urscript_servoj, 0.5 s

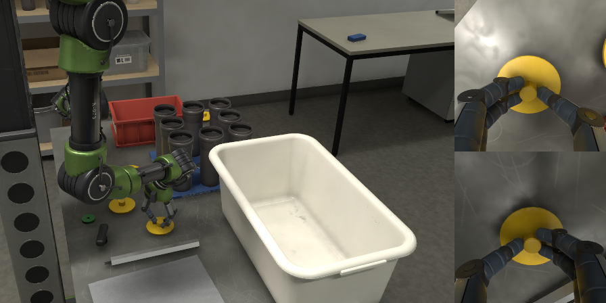R joints -32 -14 91 37 -94 65, 255 -35 31, 0 0 -100, 81 -58 0, 14, tips 0 -15 144, 12 15 146, -12 16 146. L joints 99 -19 95 39 -58 109, 94 509 31, 0 0 -100, 72 69 0, 15, tips 0 16 145, 12 -15 146, -12 -16 146. Torso joints 715. Base. Camera -37 -1298 1038, 32 80 -50, 93 -35 4
servoj([-0.5548, -0.2420, 1.5964, 0.6385, -1.6463, 1.1316]) # right
rq_move(227) # right
set_thumb([0.000, -0.015, 0.144]) # right
set_index([0.012, 0.015, 0.146]) # right
set_middle([-0.012, 0.016, 0.146]) # right
servoj([1.7271, -0.3245, 1.6638, 0.6743, -1.0036, 1.9055]) # left
rq_move(226) # left
set_thumb([0.000, 0.016, 0.145]) # left
set_index([0.012, -0.015, 0.146]) # left
set_middle([-0.012, -0.016, 0.146]) # left
set_torso([0.715])
set_base([0.000, 0.000, 0.0000])

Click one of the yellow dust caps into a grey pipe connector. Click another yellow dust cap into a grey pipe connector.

servoj([-0.5536, -0.2444, 1.6037, 0.6386, -1.6510, 1.1336]) # right
rq_move(255) # right
set_thumb([0.000, 0.007, 0.133]) # right
set_index([0.012, -0.002, 0.139]) # right
set_middle([-0.012, -0.004, 0.138]) # right
servoj([1.7246, -0.3253, 1.6694, 0.6716, -1.0057, 1.9111]) # left
rq_move(255) # left
set_thumb([0.000, -0.007, 0.134]) # left
set_index([0.012, 0.003, 0.138]) # left
set_middle([-0.012, 0.004, 0.138]) # left
set_base([0.000, 0.000, 0.0001])
